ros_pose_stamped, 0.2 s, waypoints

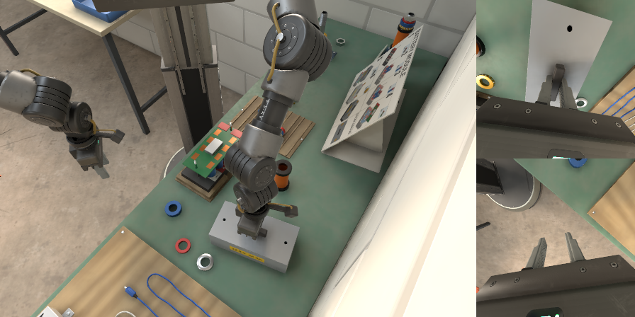R 408 -222 960, 0 0 -100, 98 17 0, 37. L 594 175 884, -1 -1 -100, 89 -45 0, 15. Base. Camera 943 138 1708, -58 1 -82, 8 100 -4
right_pose: {position: {x: 0.4084, y: -0.2218, z: 0.9595}, orientation: {x: -0.643, y: -0.766, z: -0.001, w: 0.001}}
right_gripper: {position: 0.0370}
left_pose: {position: {x: 0.5942, y: 0.1753, z: 0.8840}, orientation: {x: 0.853, y: 0.522, z: -0.006, w: 0.003}}
left_gripper: {position: 0.0155}
base: {forward: 0.0000, left: 0.0000, turn_left: 0.000}

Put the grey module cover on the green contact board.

right_pose: {position: {x: 0.4083, y: -0.2218, z: 0.9596}, orientation: {x: -0.642, y: -0.766, z: -0.001, w: 0.000}}
left_pose: {position: {x: 0.5944, y: 0.1753, z: 0.9121}, orientation: {x: 0.853, y: 0.523, z: -0.005, w: 0.003}}
left_gripper: {position: 0.0003}
base: {forward: 0.0001, left: 0.0000, turn_left: 0.000}
